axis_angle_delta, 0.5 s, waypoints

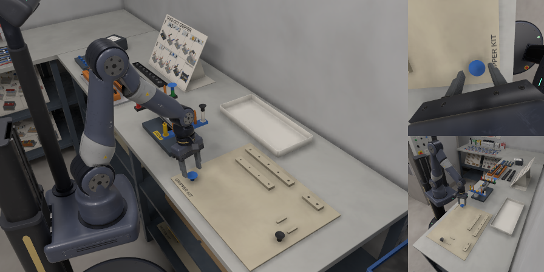R 392 59 55, 7 -13 -99, -91 -42 -1, 56. Camera 144 -961 972, 23 77 -59, 95 -30 -3

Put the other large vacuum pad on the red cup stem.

position: -0.1 -0.3 -2.1
